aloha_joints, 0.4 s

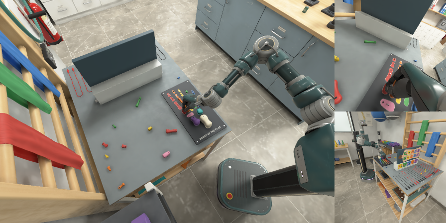R joints 101 57 -123 110 42 -64 124, 578 -255 851, 21 20 -96, 69 -72 0, 0, tips 15 39 125, 17 52 126, 6 44 74, -10 40 66, -21 39 60. Torso joints 640. Base. Camera 568 234 1692, 11 -47 -88, -98 -19 -2
[1.762, 0.996, -2.149, 1.924, 0.740, -1.113, 2.166, 0.00, 0.015, 0.039, 0.125, 0.017, 0.052, 0.126, 0.006, 0.044, 0.074, -0.010, 0.040, 0.066, -0.021, 0.039, 0.060, 0.640, 0.000, 0.000, 0.000]

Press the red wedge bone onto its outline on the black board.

[1.749, 0.992, -2.148, 1.917, 0.730, -1.107, 2.173, 0.01, 0.015, 0.044, 0.123, 0.017, 0.046, 0.124, 0.006, 0.044, 0.071, -0.010, 0.040, 0.063, -0.020, 0.039, 0.057, 0.640, 0.000, 0.000, 0.000]
